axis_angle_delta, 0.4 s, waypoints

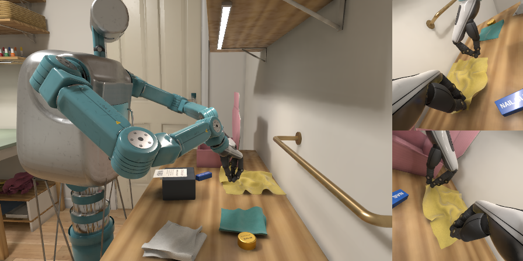R 558 -42 53, 2 1 -100, 85 53 2, 0, tips 15 43 125, 22 52 126, 5 49 125. L 551 114 52, 2 -1 -100, -82 57 -2, 0, tips 15 -37 126, 22 -49 125, 4 -50 126. Base. Camera 481 -845 378, -6 98 -19, 100 6 0

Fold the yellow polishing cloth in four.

right position: 0.0 -0.2 0.9; rotation: -0.28 0.96 -0.02 0.1; thumb: 0.0 0.1 -0.1; index: -0.1 -0.2 -0.1; middle: 0.0 0.0 0.0
left position: 0.0 0.0 0.9; rotation: 0.10 0.97 -0.21 0.1; thumb: 0.1 -1.5 -0.5; index: -0.1 0.7 -0.2; middle: 0.1 0.6 -0.3
base: 0.0 0.0 0.0
